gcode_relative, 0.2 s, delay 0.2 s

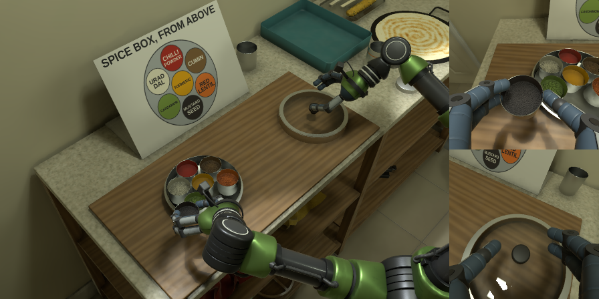R 545 -243 107, 77 4 -64, 21 -96 20, 62, tips 0 -40 145, 12 39 146, -12 39 147. L 648 279 131, 77 -16 -61, -29 -95 -12, 47, tips 0 32 145, 12 -27 145, -12 -36 147. Camera 304 726 990, 32 -57 -76, -87 -48 -1

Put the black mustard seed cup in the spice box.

T1 G91 G1 X0.0 Y-0.3 Z-0.1 A0.0 B0.0 C0.0 S62.4
T2 G91 G1 X-6.2 Y-33.0 Z-4.0 A-0.2 B-0.8 C-2.3 S33.9
T2 M100 (thumb) 0.0 -0.4 -0.6
